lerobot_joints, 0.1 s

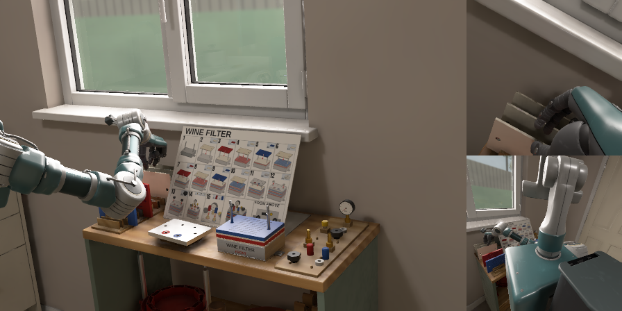R joints 58 -3 -52 78 30 -71 38, 616 221 148, 3 27 -96, 90 40 14, 16, tips 15 31 124, 24 62 126, 6 62 126, -10 40 66, -21 39 60. Torso joints 623. Base. Camera -225 -1524 701, 54 80 -27, 82 -57 -7
{"j1.pos": 58.4, "j2.pos": -2.8, "j3.pos": -51.8, "j4.pos": 77.8, "j5.pos": 30.5, "j6.pos": -70.8, "j7.pos": 37.9, "grip.pos": 17, "thumb_x.pos": 15.1, "thumb_y.pos": 31.2, "thumb_z.pos": 124.3, "index_x.pos": 23.6, "index_y.pos": 62.0, "index_z.pos": 125.6, "middle_x.pos": 6.1, "middle_y.pos": 62.5, "middle_z.pos": 125.6, "ring_x.pos": -9.8, "ring_y.pos": 39.8, "ring_z.pos": 66.1, "little_x.pos": -21.4, "little_y.pos": 38.7, "little_z.pos": 59.8, "t1.pos": 622.9, "forward.pos": 0.0, "left.pos": 0.0, "turn_left.pos": 0.0}

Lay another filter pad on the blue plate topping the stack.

{"j1.pos": 58.6, "j2.pos": -2.3, "j3.pos": -54.0, "j4.pos": 76.6, "j5.pos": 31.1, "j6.pos": -67.4, "j7.pos": 43.1, "grip.pos": 17, "thumb_x.pos": 15.1, "thumb_y.pos": 31.1, "thumb_z.pos": 124.3, "index_x.pos": 23.6, "index_y.pos": 62.6, "index_z.pos": 125.7, "middle_x.pos": 6.1, "middle_y.pos": 62.4, "middle_z.pos": 125.6, "ring_x.pos": -9.9, "ring_y.pos": 39.7, "ring_z.pos": 66.1, "little_x.pos": -21.2, "little_y.pos": 38.7, "little_z.pos": 59.8, "t1.pos": 623.2, "forward.pos": 0.0, "left.pos": 0.0, "turn_left.pos": 0.0}
